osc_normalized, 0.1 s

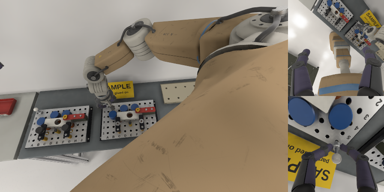R 426 -166 57, 15 -2 -99, 22 98 1, 14, tips 0 -15 145, 0 16 146. L 402 77 527, 0 0 -100, 0 -100 0, 126, tips 0 75 146, 0 -74 147. Base. Head -49 60. Camera 60 -51 723, 33 -37 -87, -75 -66 0

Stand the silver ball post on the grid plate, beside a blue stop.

[0.002, 0.001, -0.015, 0.000, 0.000, 0.000, 0.99, 0.000, 0.000, 0.000, 0.000, 0.000, 0.000, 0.000, 0.000, 0.000, 0.000, 0.000, 0.000, -1.00, 0.000, 0.000, 0.000, 0.000, 0.000, 0.000, 0.000, 0.000, 0.000, 0.000, 0.000]
